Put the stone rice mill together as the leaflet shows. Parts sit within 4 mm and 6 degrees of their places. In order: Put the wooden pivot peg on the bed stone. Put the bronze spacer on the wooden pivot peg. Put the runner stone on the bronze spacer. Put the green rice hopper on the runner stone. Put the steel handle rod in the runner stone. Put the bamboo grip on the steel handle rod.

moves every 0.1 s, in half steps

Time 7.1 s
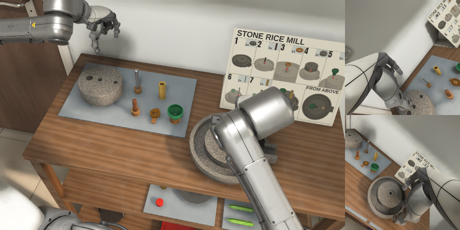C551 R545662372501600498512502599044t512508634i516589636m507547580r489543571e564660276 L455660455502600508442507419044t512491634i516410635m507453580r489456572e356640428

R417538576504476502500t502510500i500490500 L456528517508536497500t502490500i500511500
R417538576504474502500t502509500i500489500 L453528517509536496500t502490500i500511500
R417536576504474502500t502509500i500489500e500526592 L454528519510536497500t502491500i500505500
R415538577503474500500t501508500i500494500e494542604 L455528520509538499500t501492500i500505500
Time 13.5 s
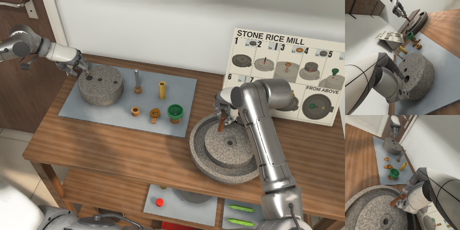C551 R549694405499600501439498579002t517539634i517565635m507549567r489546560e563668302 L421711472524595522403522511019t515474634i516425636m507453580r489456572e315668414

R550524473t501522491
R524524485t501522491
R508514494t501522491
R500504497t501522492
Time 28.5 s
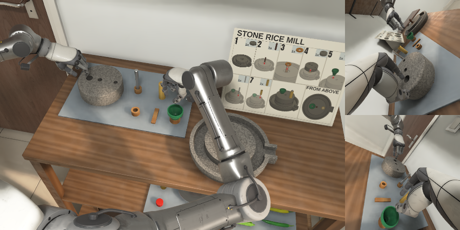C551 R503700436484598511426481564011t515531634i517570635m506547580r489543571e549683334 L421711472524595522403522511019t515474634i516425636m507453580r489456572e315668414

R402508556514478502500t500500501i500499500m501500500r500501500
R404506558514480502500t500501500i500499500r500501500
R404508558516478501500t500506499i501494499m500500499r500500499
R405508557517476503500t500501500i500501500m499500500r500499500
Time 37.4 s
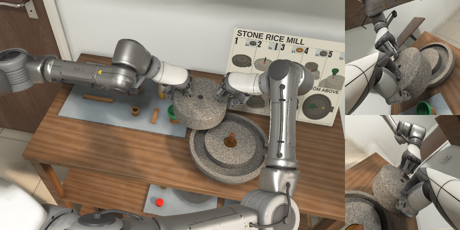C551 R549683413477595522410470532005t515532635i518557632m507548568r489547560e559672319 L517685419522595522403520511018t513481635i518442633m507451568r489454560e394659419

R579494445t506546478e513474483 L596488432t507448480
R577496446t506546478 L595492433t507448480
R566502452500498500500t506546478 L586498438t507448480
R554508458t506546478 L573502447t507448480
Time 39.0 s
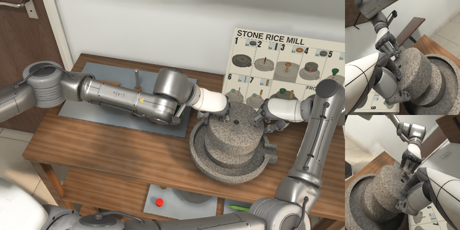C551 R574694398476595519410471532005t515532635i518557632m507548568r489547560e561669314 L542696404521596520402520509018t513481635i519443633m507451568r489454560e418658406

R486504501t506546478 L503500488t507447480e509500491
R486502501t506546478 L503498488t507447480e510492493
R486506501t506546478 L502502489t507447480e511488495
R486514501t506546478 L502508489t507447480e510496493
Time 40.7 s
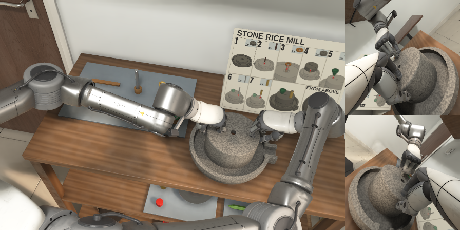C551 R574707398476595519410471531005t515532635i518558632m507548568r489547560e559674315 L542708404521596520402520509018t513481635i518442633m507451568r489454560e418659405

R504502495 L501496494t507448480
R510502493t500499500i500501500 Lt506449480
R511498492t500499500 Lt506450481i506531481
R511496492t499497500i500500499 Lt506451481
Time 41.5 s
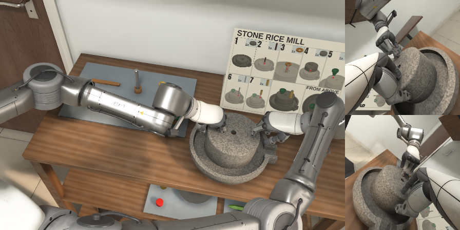C551 R577705396475595519410470530016t515528635i517573635m507546573r489544566e560672316 L542708404522595520403520509018t513480635i518441634m507451568r489454560e418660405

R500470497m500500503 L494496495t500500499
R497476500t500501500i500500501m499500502r500500503 L490496497i500499500
R496480498i500498501m499500502 L489496498t500499500
R495484496i500497500 L487496499t500502500i501498499
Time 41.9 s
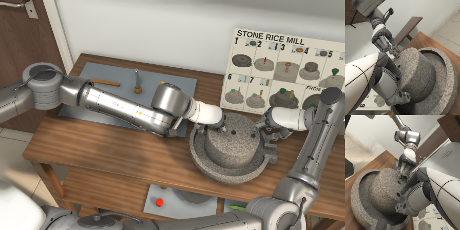C551 R578700396475595520410470531015t515529635i516574636m507546577r489543571e560670316 L541708404523595520403521510021t513481634i517436635m507451568r489454560e416660406

Rm500500503 L490496500t500502500i500492500m500501503r500501503
R496494498m500501502 L492498499t501497500i500491500m500501504r500502506
Lt501493500i499491500m500501508r500503507
Lt501493500i499492500m500501508r500501506
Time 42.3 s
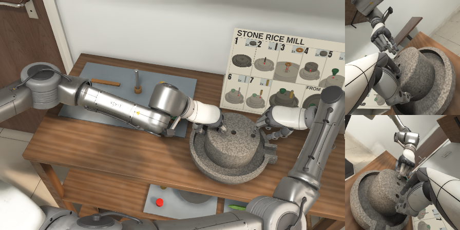C551 R578699396475595520410470530014t515529635i516572635m507547580r489543571e560670316 L539708404523595520403521510023t514479634i517427635m507453573r489456566e415661407

L497496500t501495500i499494501r500500505
Li499496501m499500503r500500503
Lm499500502r500500502
Lt500499500
R494496499 Lt501490498i501507499m500499500r500500499
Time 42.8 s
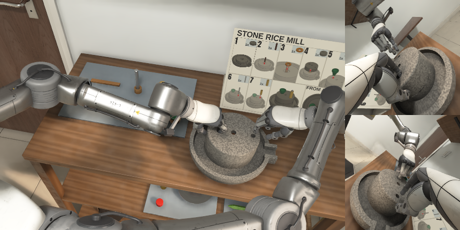C551 R578699396475595520410470530014t515529635i516572635m507547580r489543571e560670316 L539708404523595520403521510021t514474634i516422635m506453580r489456571e415660407

R492496499 Lt501484496i502515497m500500496r500500497
Lt501486497r500500497
Lt500502500i499496501m500500502r500500502
Li499494502m500500502
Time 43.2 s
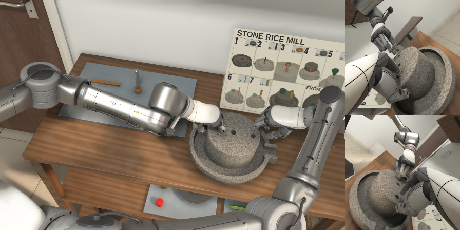C551 R577699396475595520410470530014t515529635i516572635m507547580r489543571e560670316 L539708404523595520403521510014t515472634i517429634m507453577r489456569e415660407

Lt499503501m500500502
R496490498t500497499i500503500 L499492498i500499500m500500502
R493474498t499494499i500506500 L498478497
R481456491t499491499i500509500 L492454499t500499500
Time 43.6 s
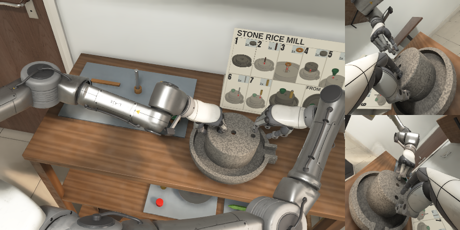C551 R577697396475595520410470530018t515527634i516575635m507547580r489543571e561669315 L540707404523595520403521510020t514475635i517425636m507453580r489456572e415659407

R459442481t499490500i500510500e510488463 L481430504t500498499
R433442470498508497500t498489500i500511500 L458424511
R413458462492520493500t498489500i500511500 L428434520
R398480458488526494500t499491500i500509500 L402454529
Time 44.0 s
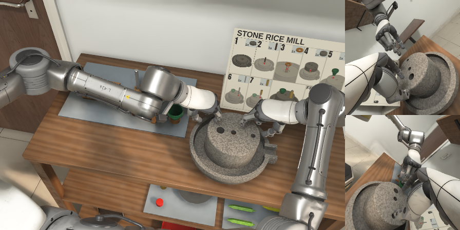C551 R565687391480596518411474537039t512513634i516589635m507547580r489543571e563668301 L532693406523595520403522510018t515473634i517425635m507453580r489456572e408652414

R388494463488526494500i500505500 L392468535e402482549
R386502479489526495500 L390478536e400482543
R385506505489526495500 L390482536e403484536
R392506535491524494500 L392484535e395484529
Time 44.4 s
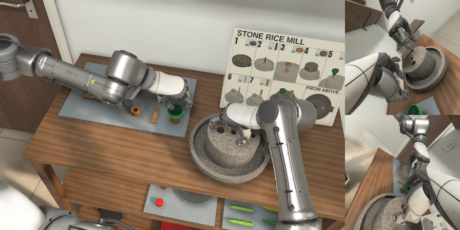C551 R542688387488599512418483556046t512508634i516594635m507547580r489543571e564666287 L509687414524595520403522510019t515474634i517425635m507453580r489456572e386649423

R403504564491522494500 L390484536e393482523
R417504583494520495500 L390484536e396482517
R429504596494520495500 L389486534e397480511
R439504604494520495500 L389484534e392474505
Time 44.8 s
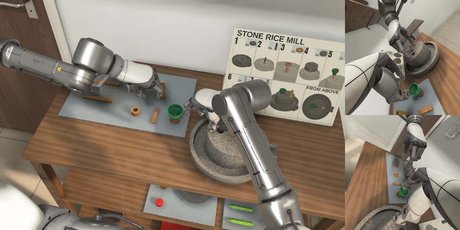C551 R525689403494600506427492568046t512508634i516594635m507547580r489543571e563667303 L487683421524595520403522510019t515474634i517425635m507453580r489456572e363645427

R443510606494520495500 L389486534e391474500
R447520603495520494500 L389482534e390472491
R450534598497518492500 L389482534e394468483
R457554586498514494500 L390484533e396462477
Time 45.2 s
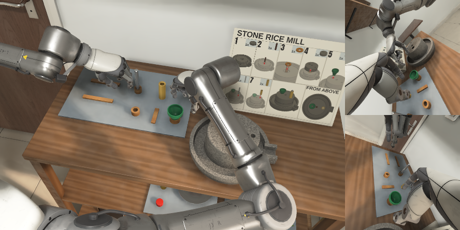C551 R515694424498600501437499578046t512508634i516594635m507547580r489543571e557672326 L464680429524595520403522510019t515474634i517425635m507453580r489456572e340640426

R467572566 L390484533498500501500
R478574541 L390482533
R489558518 L390484533
R496538505 L390486533
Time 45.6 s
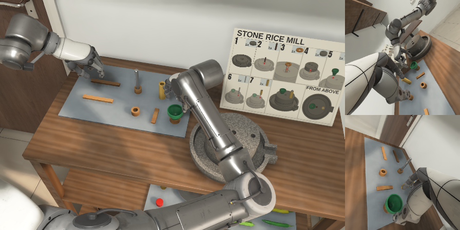C551 R510708434500600500439500579046t512508634i516594635m507547580r489543571e551679334 L442677436524595520403522510019t515474634i517425635m507453580r489456572e318633418

L389488534
L392494535
L398506533
L418516527e454492464
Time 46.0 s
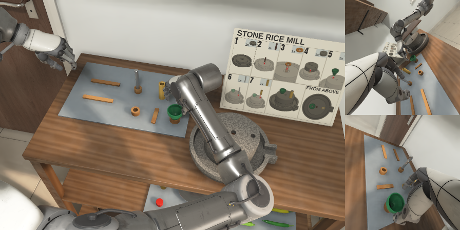C551 R510710434500600501439499579046t512508634i516594635m507547580r489543571e550680333 L420676443524595520403522510019t515474634i517425635m507453580r489456572e301628407

L447524516
L476522508
L491512501
hold
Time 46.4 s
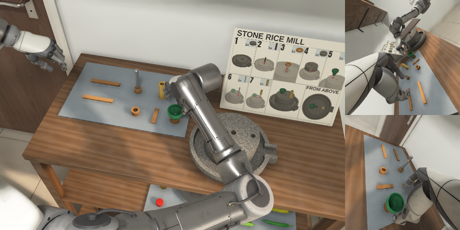C551 R510710434500600501439499579046t512508634i516594635m507547580r489543571e550680333 L412680446524595520403522510019t515474634i517425635m507453580r489456572e297628404

hold
hold
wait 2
R502500499
R503500498
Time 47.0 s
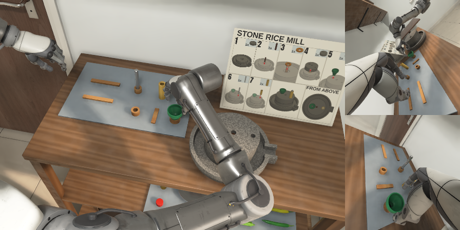C551 R510710434500600501439499579046t512508634i516594635m507547580r489543571e550680333 L412680446523595519403522510019t515474634i517425635m507453580r489456572e297628404

hold
hold
hold
R499514498
R499528498497500500500t500501500i500498500
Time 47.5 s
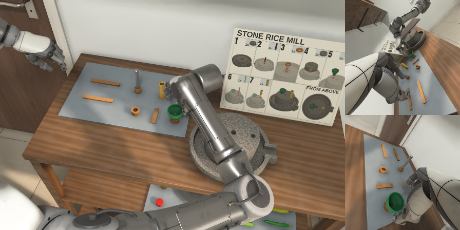C551 R511711434500600501439499579046t512508634i516594635m507547580r489543571e550681333 L412680446523595520403522510019t515474634i517425635m507453580r489456572e297628404

R499536498t501504500i500495500
R499532498500500500500i500495500
R499520498t501504500i500495500
Rt501503500i500495500
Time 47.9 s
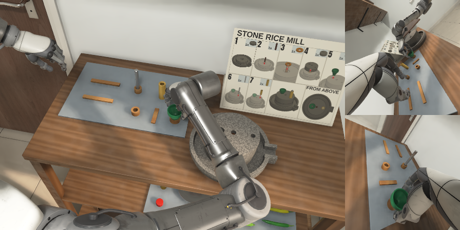C551 R510718434500600500439500579040t512512634i517588635m507547580r489543571e549684333 L412680446523595519403522510019t515474634i517425635m507453580r489456572e297628404

Rt501503500i500495500
Ri499500500
Rt501502500i500501500
Rt499501500i500496500
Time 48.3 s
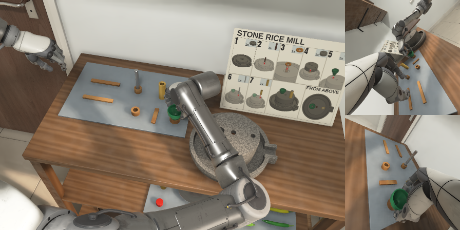C551 R510718434500600500439500579037t513514634i516587635m507547580r489543571e549684333 L412680446523595519403522510019t515474634i517425635m507453580r489456572e297628404

R500496497t500505500i501491499m500500498r500500498
R500482497t500510499i501487498m500500496r500500497
R502464496t500510499i501489499r500500497
R510436490t501512499i501489499m500500497r500500497
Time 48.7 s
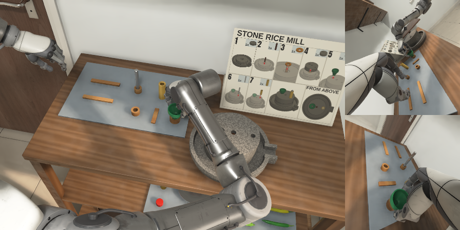C551 R511715434500600500439500579034t513515634i516583635m507547576r489544568e550682333 L412680446523595519403522510019t515474634i517425635m507453580r489456572e297628404

R520414480t501511499m500500497r500500497
R538410464500498500500t501511499m500500497r500500497
R557418449500496500500t501511499m500500497r500501497
R570428439500494500500t501511499m500500497r500501497
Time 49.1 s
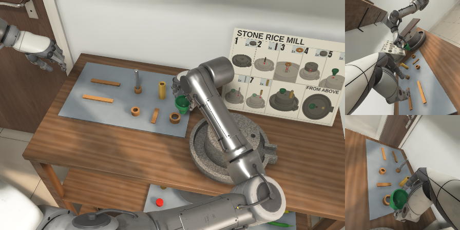C551 R518698428500600501438500579034t513515634i516583635m507547573r489544564e556673328 L412680446523595519403522510019t515474634i517425635m507453580r489456572e297628404

R576438432498494501500t501511499m500500497r500501497
R580448429498494501500t501511499m500500497
R581456428498494501500t501511499m500501497r500501498
R580468429t501511499
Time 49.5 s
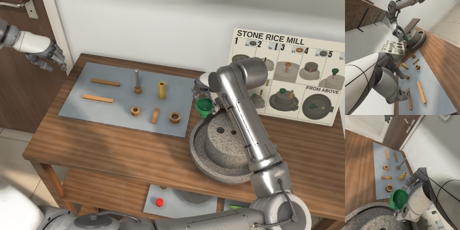C551 R534687414500600501435499576035t513515634i516583635m507548569r489545561e562664314 L412680446523595519403522510019t515474634i517425635m507453580r489456572e297628404

R573482434498496501500t501511499r500501499
R552502452t501511499
R528516474t501511499
R512516489t501511499
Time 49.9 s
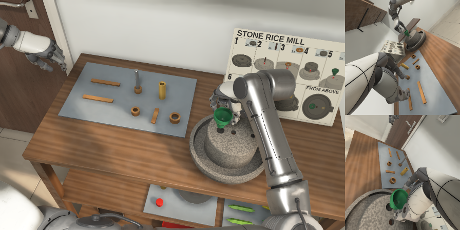C551 R546687404499600501434499575035t513515634i516583635m507548568r489546560e564661303 L412680446523595520403522510019t515474634i517425635m507453580r489456572e297628404

hold
R498500497499500498500
hold
hold
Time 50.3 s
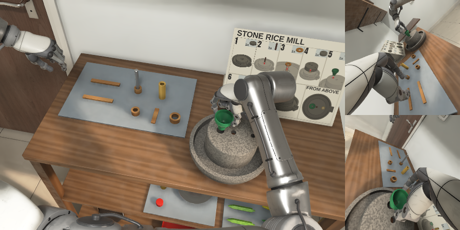C551 R546688403500600500434500575035t513515634i516583635m507548568r489546560e564661303 L412680446523595519403522510019t515474634i517425635m507453580r489456572e297628404

R496508498499500498500
R494520499496500498500
R494524499
R497520500
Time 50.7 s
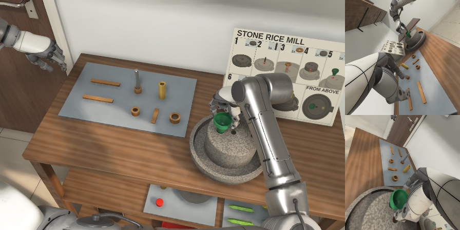C551 R545691404501600498434502575035t513515634i516583635m507548568r489546560e564663303 L412680446523595520403522510019t515474634i517425635m507453580r489456572e297628404

R498522497
R498526497
R499518498
hold
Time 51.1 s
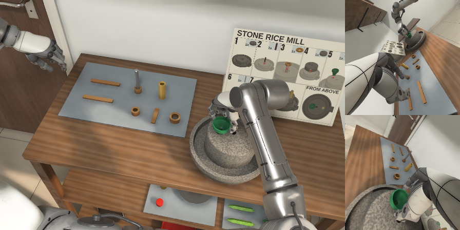C551 R545696403501600498434502575035t513515634i516583635m507548568r489546560e564665302 L413680446523595520403522510019t515474634i517425635m507453580r489456572e297628404

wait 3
R499498498t501509499i501492499
R499500498t500503500i500497500
Rt500499500i500501500
hold
Rt500499500i500501500
Rt500499500
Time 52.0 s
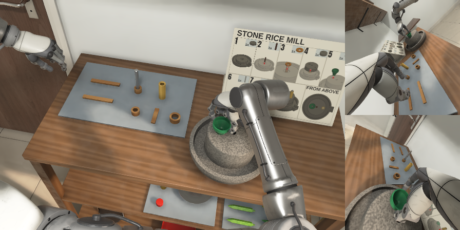C551 R545696404501600498434502575038t512513634i516585635m507548568r489546560e564665303 L412680446523595520403522510019t515474634i517425635m507453580r489456572e297628404

Rt500497500i500503500
Rt499494500i500508500m500499504r500499503
Rm500499506r500499506
Rt500498500m500500506r500499506
R498496497m500500507r500499506
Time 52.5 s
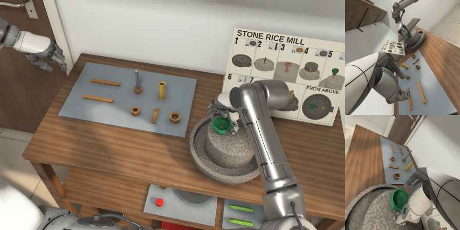C551 R545696404501600498434502575047t512508634i516593635m507547573r489545566e564665302 L412680446523595520403522510019t515474634i517425635m507453580r489456572e297628404

R498484497m500500506r500499505
R496468501
R482452516m500500502
R464446532i500498500r500500501
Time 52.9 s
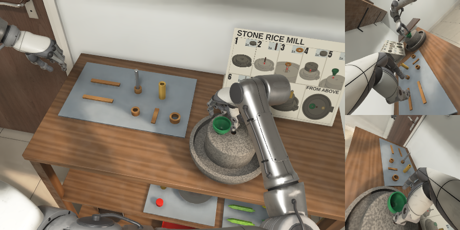C551 R544691405501600498434502575046t512508634i516593635m507547579r489544571e564663305 L413680446523595520403522510019t515474634i517425635m507453580r489456572e297628404

R442458550t501504500i500495500
R427476563t501507500i500492500
R419490572t502510500i500490500
R417496573503500500500t502510500i500490500
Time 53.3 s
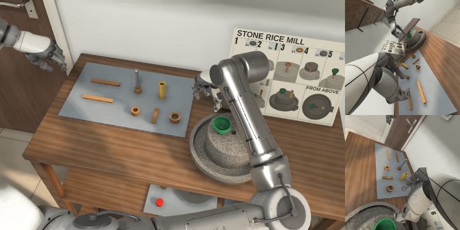C551 R530685418501600498434502575035t513515634i516585636m507547580r489544571e561663320 L412680446523595520403522510019t515474634i517425635m507453580r489456572e297628404

R417500573t501508500i500489500
R419502572t501507500i500495500
R419504572t501507500i500495500
R417504570503500500500t500499500
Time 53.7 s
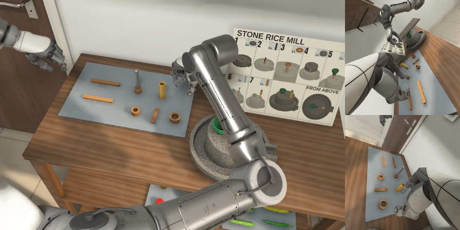C551 R514686433501600498434502575021t514525634i517576636m507547580r489544571e553666338 L412680446523595520403522510019t515474634i517425635m507453580r489456572e297628404

R419504572t500503499i501491498m500500499r500500498
R419506572t500501500i499498500m500500501r500499500
R419506572t500504500i499500500m500500501
R419508572t500503501r500500501
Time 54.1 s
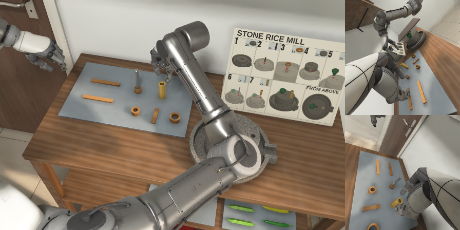C551 R496687449500600498433502575017t515527634i516572635m507547580r489543571e541667355 L412680446523595520403522510019t515474634i517425635m507453580r489456572e297628404

R420510571506500501500t500503499i500496499m500500499
R422516569t500501500i500501500m500500499
R428522565i500501500m500500501
R437530556m500500501
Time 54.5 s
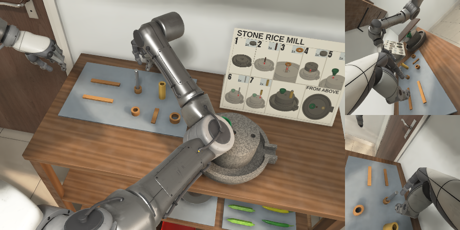C551 R480690464500600499433501574014t515529634i516572635m507547580r489543571e527666369 L412680446523595520403522510019t515474634i517425635m507453580r489456572e297628404

R460532537
R480530517
R495518504
hold
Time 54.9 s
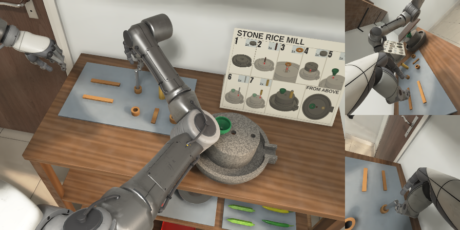C551 R474696470500600500433500575015t515529634i516572635m507547580r489543571e521668373 L412680446523595519403522510019t515474634i517425635m507453580r489456572e297628404

hold
hold
R503508498
R504520499500502500500
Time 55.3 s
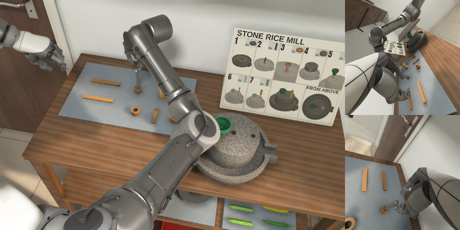C551 R474697470500600500433500575015t515529634i516572635m507547580r489543571e521669372 L412680446523595519403522510019t515474634i517425635m507453580r489456572e297628404

R504532499
R503538498t500502500
R502536496t501505500i500496500
R500526497
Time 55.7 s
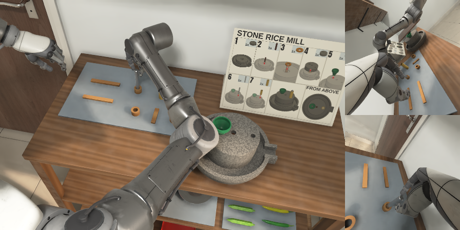C551 R475704470500600500434500575012t515531634i516571635m507547580r489543571e520673371 L412680446523595519403522510019t515474634i517425635m507453580r489456572e297628404

R500514497t501504500
Rt500503500i500496500
Rt500503500
Rt500503500i500496500
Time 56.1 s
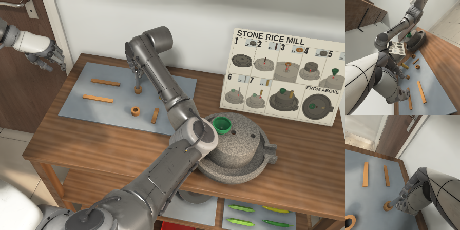C551 R475707470500600500434500575005t516536634i517566635m507547580r489543571e520674371 L412680446523595519403522510019t515474634i517425635m507453580r489456572e297628404

Rt500503500i500496500
Rt501504500i501496500
R500494497t500504499i501495499
R500482497t501514495i502486495m500500497r500500497
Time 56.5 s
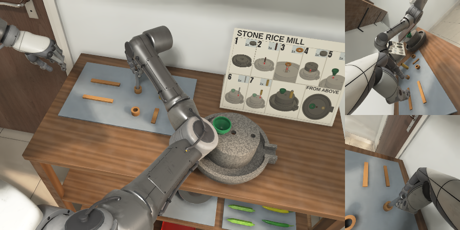C551 R475706470500600500434500575002t516537634i517564636m507547580r489544571e520674371 L412680446523595519403522510019t515474634i517425635m507453580r489456572e297628404

R504464495t502522491i504478490
R513434488t502524490i504477489m500500496r500500497
R526414478t503524490i504476489m500500497r500500497
R549414462t502524491m500500497r500500497
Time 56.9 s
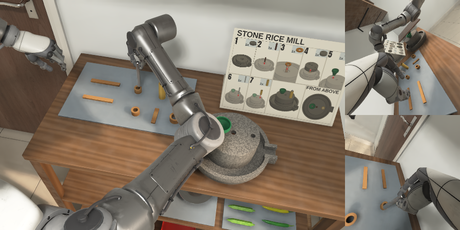C551 R478692467500600501434500575000t517539634i520562635m507547576r489544567e523668371 L412680446523595519403522510019t515474634i517425635m507453580r489456572e297628404

R570428446t503524491m500500497r500500497
R586444437t503524490i503477490m500500497r500501497e566474452
R592456433t503525490m500500497r500501497
R595462430t503525490m500500497r500501497
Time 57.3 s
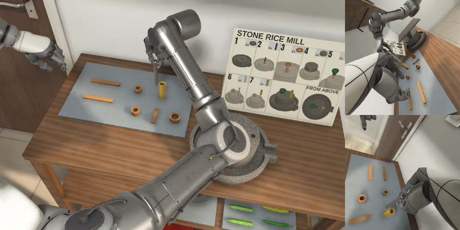C551 R495682455500600501434499575000t517539634i517563635m507547572r489545563e537663361 L412680446523595519403522510019t515474634i517425635m507453580r489456572e297628404

R594468429t503524490m500500497
R594472429t503524490m500500497r500501498
R594474429t503524490m500501498
R594472429t503524490m500501498r500502499
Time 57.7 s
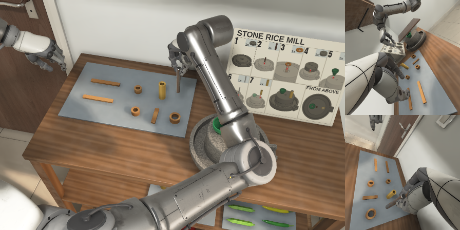C551 R515676440500600501434499575000t517539634i517563635m507548568r489546560e549661346 L412680446523595519403522510019t515474634i517425635m507453580r489456572e297628404

R595472430t503524490
R595474430t503524490
R594474429t503524490
R594472429t503524490
